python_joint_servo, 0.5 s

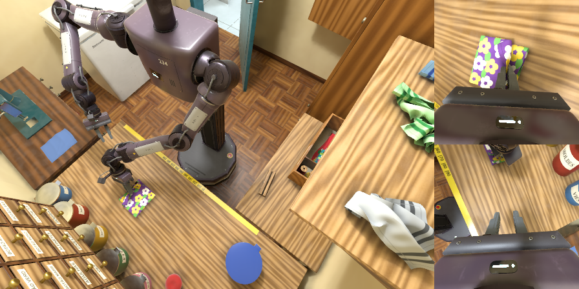R joints 88 86 -119 122 -30 -5 48, 418 -258 981, 37 41 -83, 89 -42 18, 29. L joints 39 -12 -68 44 17 -84 48, 564 -29 867, 39 44 -81, 15 -90 -41, 4. Torso joints 861. Base. Camera 481 486 1879, -33 -25 -91, -54 84 -4
right.servo_j([1.531, 1.506, -2.083, 2.124, -0.531, -0.082, 0.836])
right.gripper.move(0.029)
left.servo_j([0.681, -0.210, -1.194, 0.774, 0.302, -1.464, 0.830])
left.gripper.move(0.004)
torso.move(0.861)
base.move(0.000, 0.000, 0.000)

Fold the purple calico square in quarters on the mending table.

left.servo_j([0.681, -0.206, -1.195, 0.784, 0.304, -1.473, 0.828])
left.gripper.move(0.021)
